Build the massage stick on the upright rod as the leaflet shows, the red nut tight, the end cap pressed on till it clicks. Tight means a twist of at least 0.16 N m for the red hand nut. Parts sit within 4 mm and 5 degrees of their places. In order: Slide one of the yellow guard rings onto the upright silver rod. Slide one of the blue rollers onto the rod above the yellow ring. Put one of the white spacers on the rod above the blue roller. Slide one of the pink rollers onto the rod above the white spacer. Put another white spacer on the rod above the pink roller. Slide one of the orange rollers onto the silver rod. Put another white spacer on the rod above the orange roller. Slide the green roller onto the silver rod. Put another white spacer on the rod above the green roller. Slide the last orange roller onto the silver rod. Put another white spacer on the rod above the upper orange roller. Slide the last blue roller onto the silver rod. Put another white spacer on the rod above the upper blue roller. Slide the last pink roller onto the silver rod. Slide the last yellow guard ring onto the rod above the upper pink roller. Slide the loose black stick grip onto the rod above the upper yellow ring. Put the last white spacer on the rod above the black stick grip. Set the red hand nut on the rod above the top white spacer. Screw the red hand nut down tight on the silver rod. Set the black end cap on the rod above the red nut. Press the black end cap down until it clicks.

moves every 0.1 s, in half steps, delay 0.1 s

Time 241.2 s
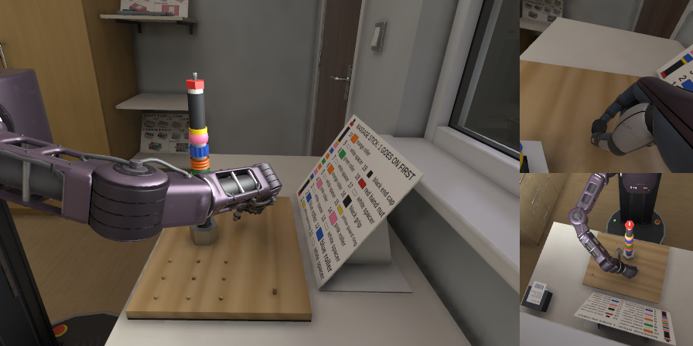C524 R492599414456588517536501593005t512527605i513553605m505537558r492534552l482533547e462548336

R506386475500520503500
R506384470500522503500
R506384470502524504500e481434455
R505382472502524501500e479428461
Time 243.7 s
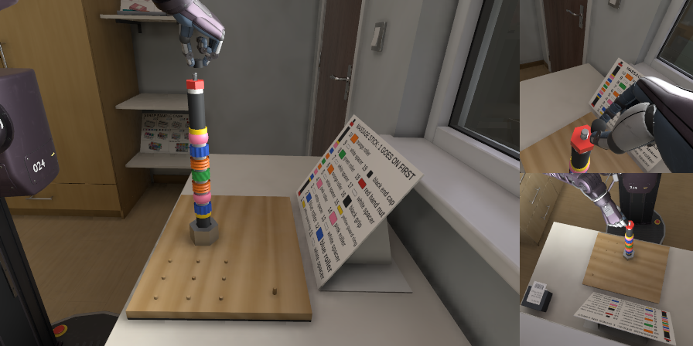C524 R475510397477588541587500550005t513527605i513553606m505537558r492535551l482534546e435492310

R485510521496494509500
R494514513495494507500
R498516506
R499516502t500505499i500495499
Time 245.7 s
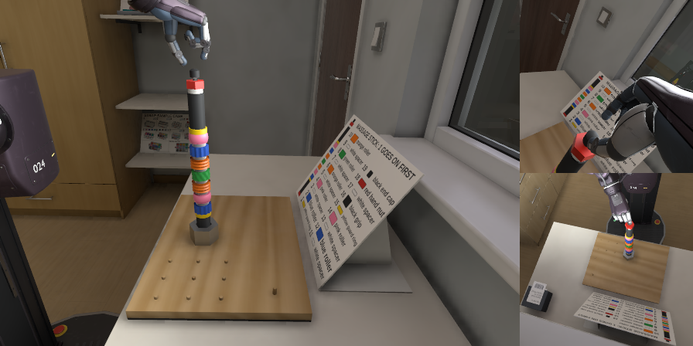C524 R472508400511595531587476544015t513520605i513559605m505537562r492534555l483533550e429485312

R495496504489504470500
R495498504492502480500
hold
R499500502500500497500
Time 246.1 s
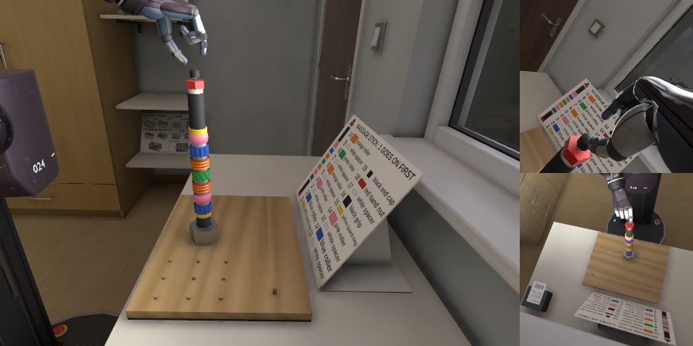C524 R471508401528593524582463544015t513520605i513559605m505537562r492534555l483533550e426481313

hold
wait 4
R500502503
hold
hold
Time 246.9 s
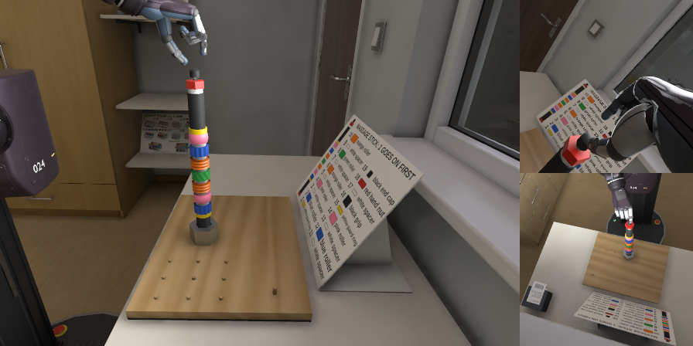C524 R472508401529593525582463544015t513520605i513559605m505537562r492534555l483533550e426481313

hold
Rt501501500i500501500
Rt519507499i500512500m500499508r500499503l500500501
Rt537525490i500537494m498516533r499504523l500499508
Rt542542477i506551484m497557541r496534544l495512530
Rt526552465i509547478m499584520r493579531l486544536
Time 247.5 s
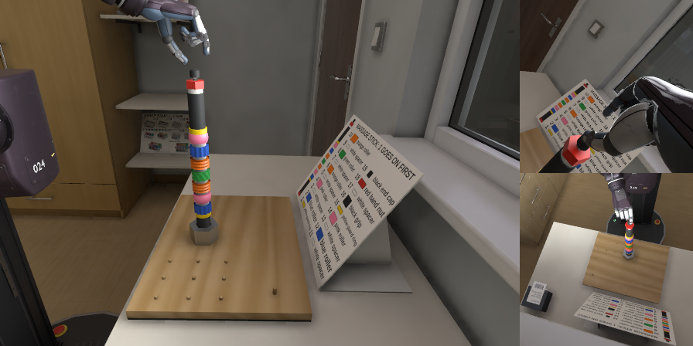C524 R472508401529593525582463544015t530526604i513572605m505536573r492532561l483532551e426481313

Rt501548464i507524485m500579492r492584505l483567516
Rt489531477i505510492r497560483l486560495
Rt493512490i501501500m501513491r500522484l495530488
Rt496498502i497488510m500491507r501501498l500507494
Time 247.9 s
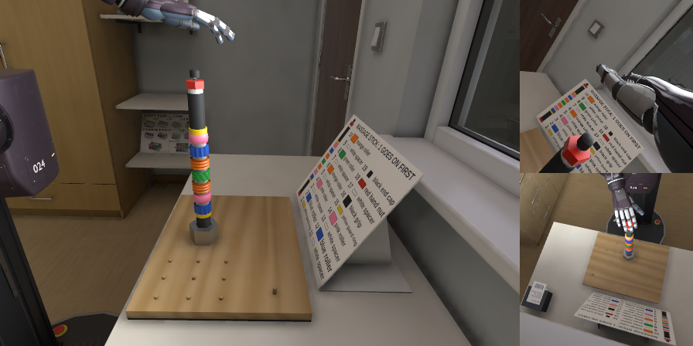C524 R472508401529593525582463544025t554583565i521616586m503624590r484616588l466592582e426481313

Rt496485510i492460522m499453518r502468517l502490506
Rt487473511i494435519m500420497r505428507l508457510
Rt477464505i497436509m502424470r506421477l513437488
Rt474465498i500458499m503454457r505444457l513446469
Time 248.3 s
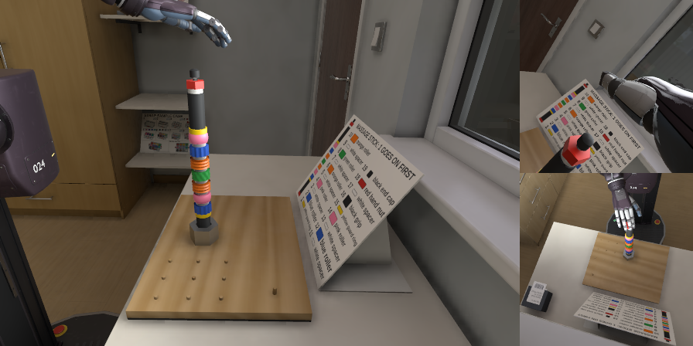C524 R472508401529593525582463544000t545573573i514584606m502582605r487589600l469586583e426481313

Rt480476494i500481497r502479466l510473467
Rt488487495
Rt495496497r500499495l501499495
R498504503t499499499r500501496l501500496
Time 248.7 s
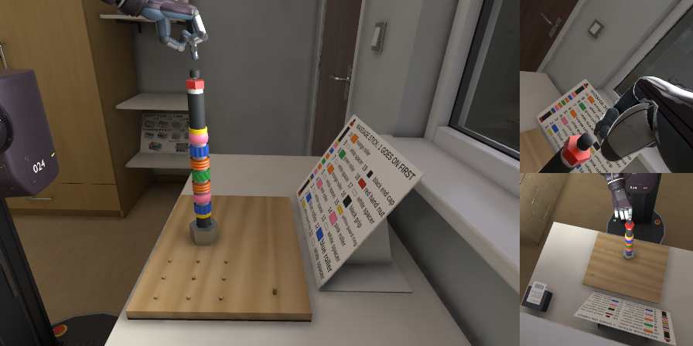C524 R472508401529593525582463544000t520539570i514542605m505537563r491533560l481532554e426481313

R496516502t499499499i500499500l500501497
R496524502
R499524502
R499520502
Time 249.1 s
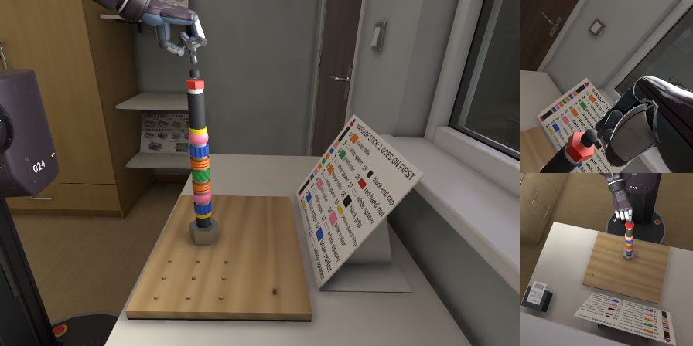C524 R471510401529593524582463544000t518538568i514541605m505536562r491534556l481533550e426482313

R498518503
R498520503
R500526503
R503530502
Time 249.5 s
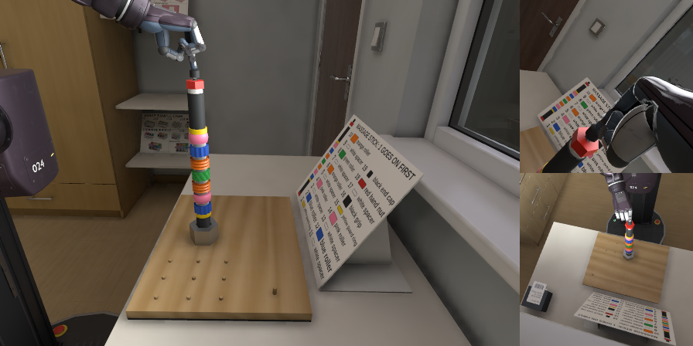C524 R471512401530592525581462544000t518537568i514543605m505536562r491534556l481533550e427483312

R505534503
R505538503
hold
Ri501493498
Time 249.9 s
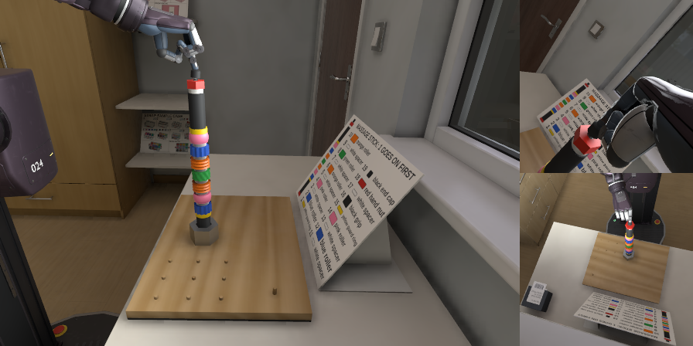C524 R470513400531591526581460544000t518537568i513548606m505536562r491534556l481533550e427483312

Ri501491498
Ri502490497
Ri502489497
R508518503i502486496
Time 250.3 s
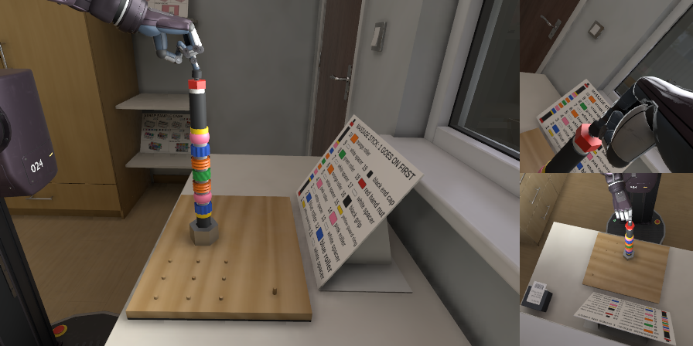C524 R470513400532591526581460543000t518537568i513550607m505536562r491534556l481533550e427484312

R508498503i503483495
R502474501i503483495
R488452496i503486494
R466436486i500496498e486498488
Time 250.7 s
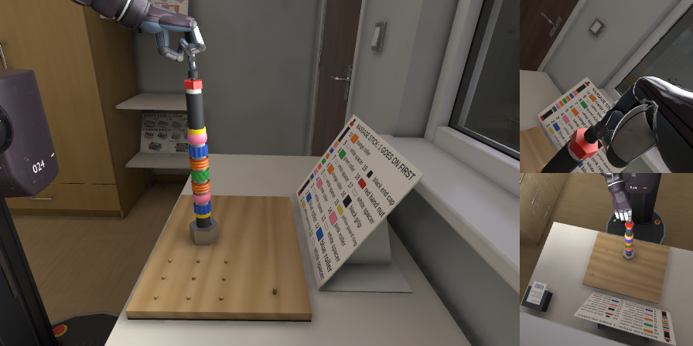C524 R471512400529592525582462544000t518537568i515537604m505536562r491534556l481533550e427483312

R450438477i500502501e492508480
R450454474i499506503e492512477
R459472478i499506503
R475486487
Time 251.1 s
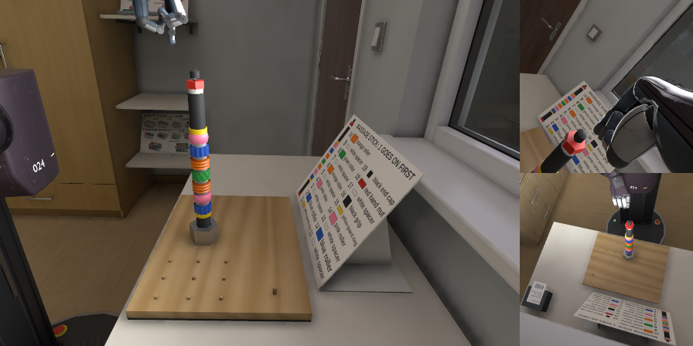C524 R463500396529593525582463544000t518537568i515537603m505536562r491534556l481533550e424484309

R488494496498500499500
hold
hold
hold
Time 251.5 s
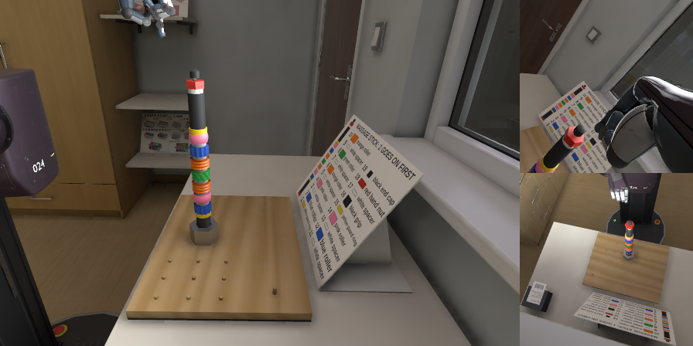C524 R460498394529592524582463544000t518537568i515539604m505536562r491534556l481533550e423484307

Rt500500504i499506502m500500502
Rt499496519i499519504m499502514r500498508l501499502
Rt497479534i500537503m498518533r499505528l501497517
Rt495459533i501543499m498538540r498533545l498516537
Rt496456518i502531497m499546529r498549539l494545537
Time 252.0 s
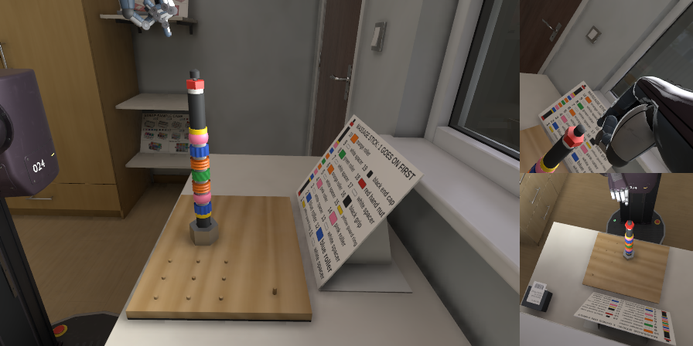C524 R460498394529593524582463544000t517534585i514555608m504538577r492532565l482531554e423484307

Rt498472505i503519496m500538512r498551519l494556519
Rt499485498m500520501r501527503l497539502
Ri502504499m500510499r500514498l500518494
Rl500507496
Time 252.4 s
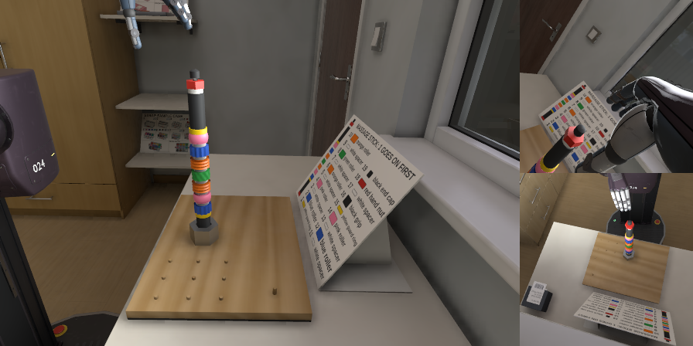C524 R460498394529593524582463544080t513492604i517588604m503585606r489584603l476581589e423484308

hold
hold
hold
hold
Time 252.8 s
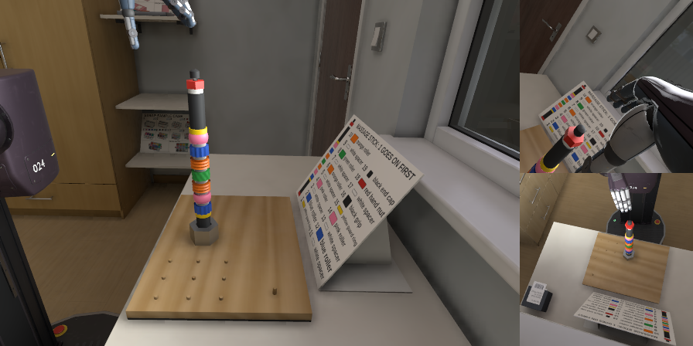C524 R460498394529593524582463544080t512489603i518589604m503590605r489589602l477585587e423484308

hold
hold
hold
hold
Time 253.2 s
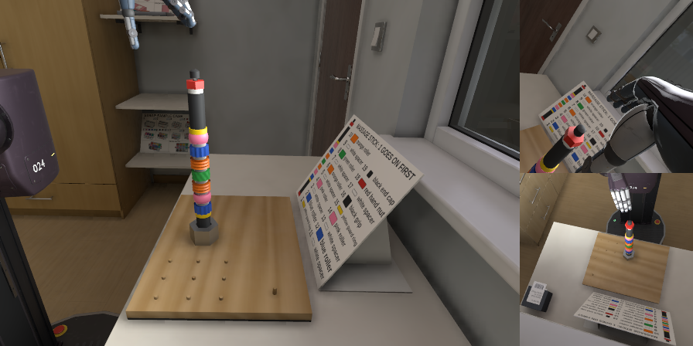C524 R460498394529593524582463544080t512489603i518589604m503590605r489589602l477585587e423484307

hold
hold
hold
hold
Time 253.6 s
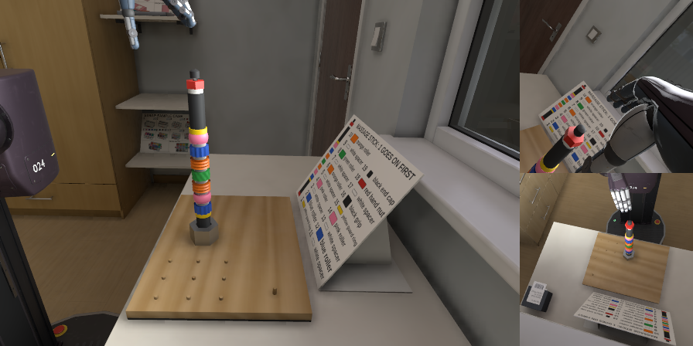C524 R460498394529593524582463544080t512489603i518589604m503590605r489589602l477585587e423484307

done
